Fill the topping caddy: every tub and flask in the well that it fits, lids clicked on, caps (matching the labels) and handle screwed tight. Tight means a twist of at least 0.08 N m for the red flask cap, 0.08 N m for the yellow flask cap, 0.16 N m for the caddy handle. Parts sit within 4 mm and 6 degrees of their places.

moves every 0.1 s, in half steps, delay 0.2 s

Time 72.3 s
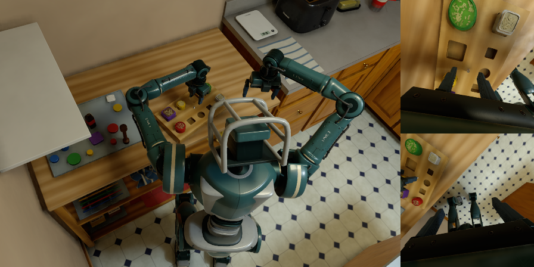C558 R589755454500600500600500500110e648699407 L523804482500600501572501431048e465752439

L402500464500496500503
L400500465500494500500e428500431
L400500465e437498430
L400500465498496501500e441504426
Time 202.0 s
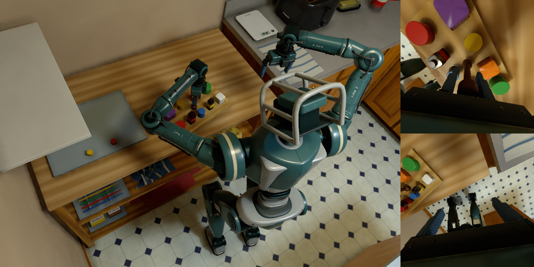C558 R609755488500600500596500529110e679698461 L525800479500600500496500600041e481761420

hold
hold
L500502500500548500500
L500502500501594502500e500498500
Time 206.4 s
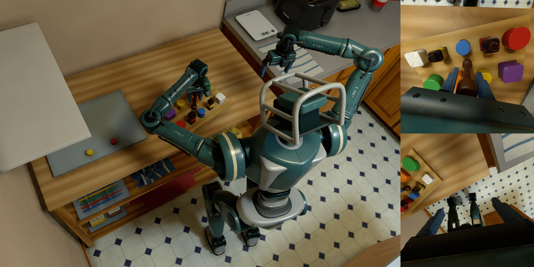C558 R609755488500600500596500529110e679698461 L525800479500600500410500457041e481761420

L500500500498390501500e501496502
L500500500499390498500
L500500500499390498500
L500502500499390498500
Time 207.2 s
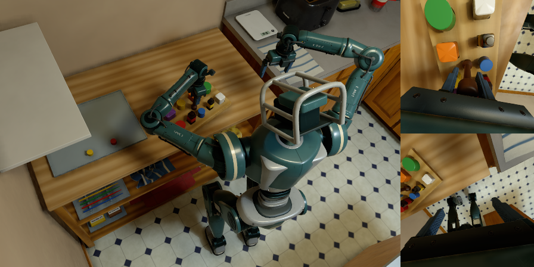C558 R609755488500600500596500529110e679698462 L525800479500600500542500409041e481761420

Re499506498 L500500500499390498500
L500500500500390500500e500500500
L500500500500390500500
L500500500499390498500
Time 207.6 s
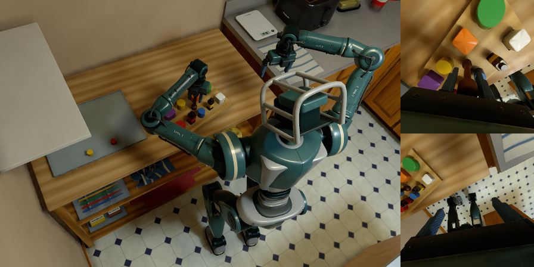C558 R609755488500600500596500529110e679698462 L525800479500600499596500470041e481761420

L500502500499390498500e500500500
L500500500500392500500
L500500500500392500500
L500500500499390498500e500498500
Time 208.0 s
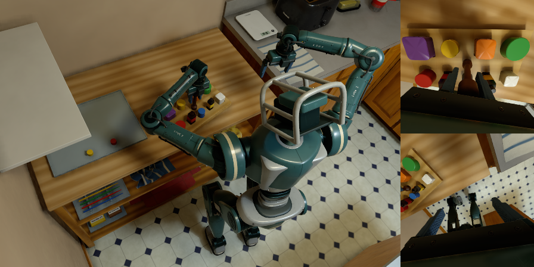C558 R609755488500600500596500529110e679698462 L525800479500600500580500560041e481761420

L500500500499390498500
L500498500500390500500
L500500500500398500460
L500502500500438500500
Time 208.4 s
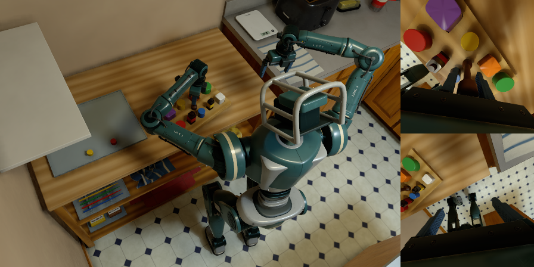C558 R609755488500600500596500529110e679698462 L525800479500600500520500598041e481761420

L500502500500478500500
hold
hold
L500502500500548500500
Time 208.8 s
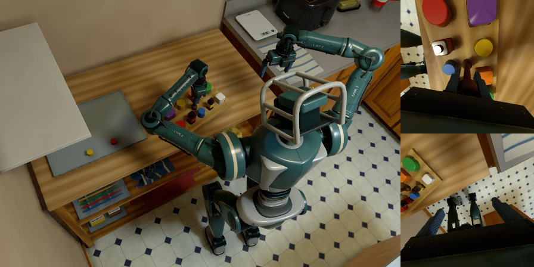C558 R609755488500600500596500529110e679698462 L525800479500600500461500592031e482762420

L500502500500594500500
L500502500500610500500
L500502500500610500500
L500502500501610502500e499496498
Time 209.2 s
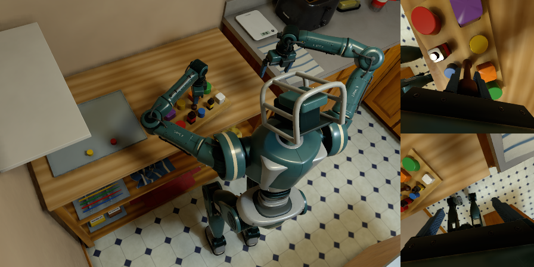C558 R609755488500600500596500529110e679698462 L525800479500600500495500600031e482762420

L500502500503610501500
L500502500503608501500
L500502500503610501500
L499502498502610499500
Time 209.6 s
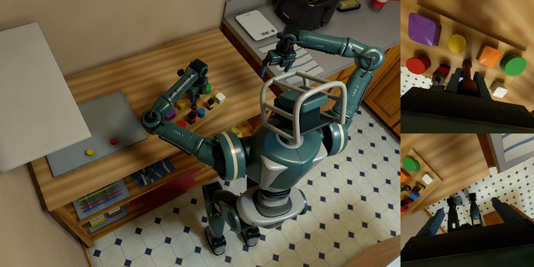C558 R609755488500600500596500530110e679697462 L525800479500600499571500571031e482762420

L499502498500610500500e498496497
L499500498500610500500
L499500498501610502500
L499500498503610501500
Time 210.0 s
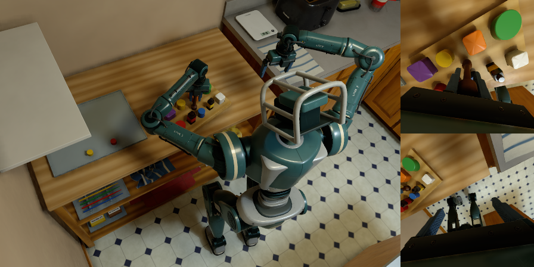C558 R609755488500600500596500529110e679697462 L525800479500600500600500495031e482762420

L499500498503610501500
L499500498501610502500e499496498
L499500498501610502500
L497500499503610501500
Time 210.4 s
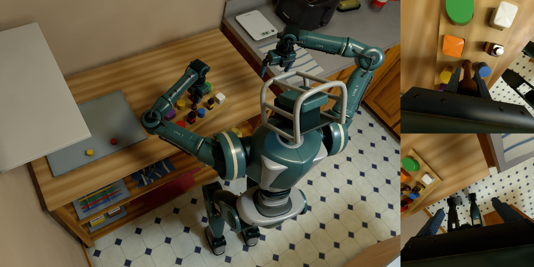C558 R609755488500600500596500529110e679697462 L525800479500600500563499423031e482762420

L497500499503608501500
L497500499503608501500e498496497
L498500501503610501500
L498500501503610501500
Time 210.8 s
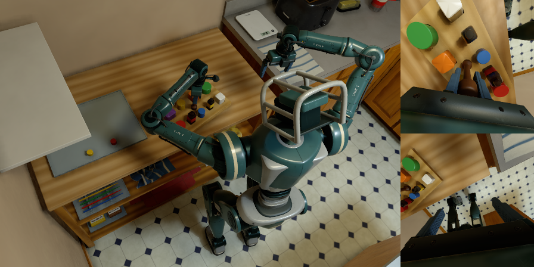C558 R609755488500600500596500529110e679697462 L525800479500600499485499401031e482761420

L498500501504608499500
L498500501504610499500
L500500500502610499500e497496495
L500500500502610499500
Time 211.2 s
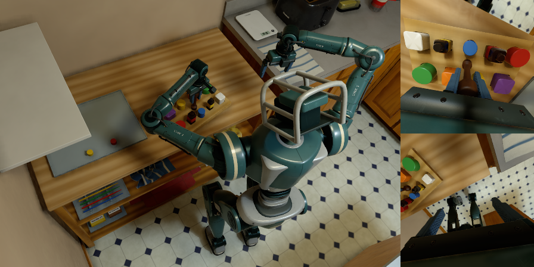C558 R609755488500600500596500529110e679697462 L525800479499600499417499445031e482761420

L500500500502602499500
L500500500502564499500
hold
hold
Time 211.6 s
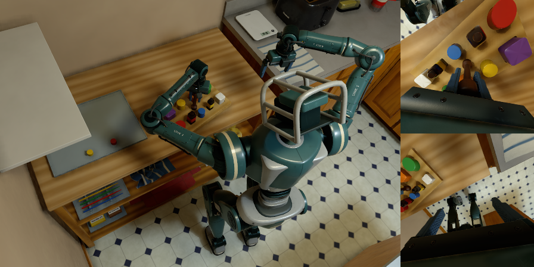C558 R609755488500600500596500529110e679697462 L525800479499600500403500523031e481761420

hold
L500500500500500500510
hold
hold
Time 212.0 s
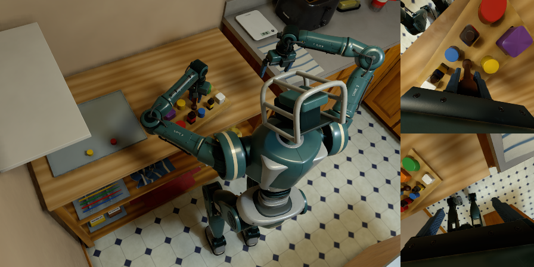C558 R609755488500600500596500529110e679697462 L525800479500600500405500532031e481761420

hold
L500500500499476498500
L500500500499430498500
L500500500500400500500e500498500
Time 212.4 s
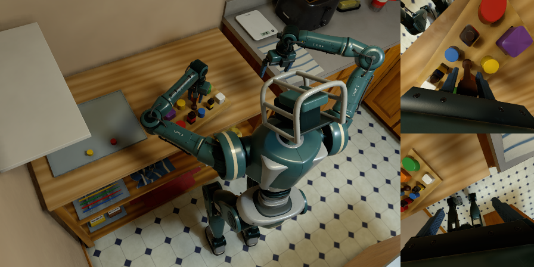C558 R609755488500600500596500529110e679697462 L525800479500600500404500530041e481761420

L500500500500392500500
L500500500499392498500
L500500500499392498500e501500502
L500500500500390500500
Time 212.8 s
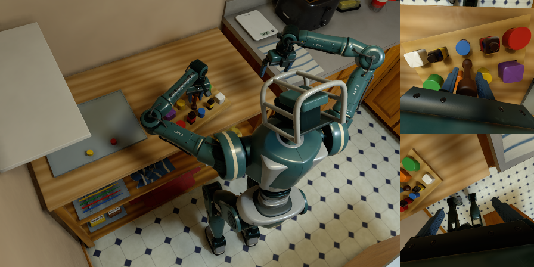C558 R609755488500600500596500529110e679697462 L525800479500600500409500458041e481761420

L500500500500390500500
L500500500499390498500e500498500
Re499506498 L500500500499390498500
L500500500499390498500e500500500
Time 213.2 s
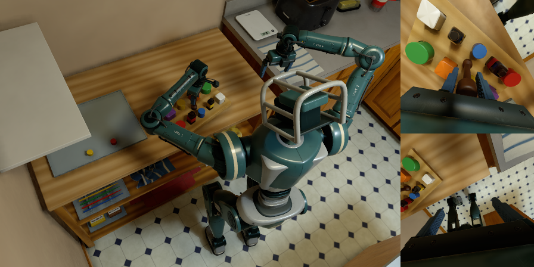C558 R609755488500600500596500529110e679697462 L525800479500600500471500404041e481761420

L500500500499392498500
L500500500499392498500
L502502499497390499500e499496503
Re499508498 L500500500497390499500
